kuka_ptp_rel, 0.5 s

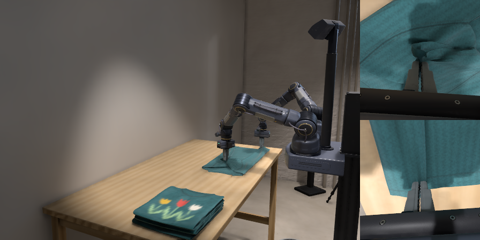R joints 55 49 31 93 -60 47 -81, 435 -439 36, 0 0 -100, 100 -1 0, 2. L joints 6 70 31 78 -62 59 20, 546 60 48, 0 0 -100, -53 -85 0, 4. Torso joints 584. Base. Camera -111 1884 604, 47 -87 -16, -88 -48 0

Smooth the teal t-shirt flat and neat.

R: PTP_REL {A1 -0.72, A2 2.02, A3 -1.00, A4 -1.38, A5 -0.87, A6 -0.76, A7 0.41}
R: GRIP(2.3)
L: PTP_REL {A1 -0.44, A2 2.30, A3 -0.59, A4 -2.80, A5 -0.18, A6 -0.26, A7 -0.97}
L: GRIP(5.3)
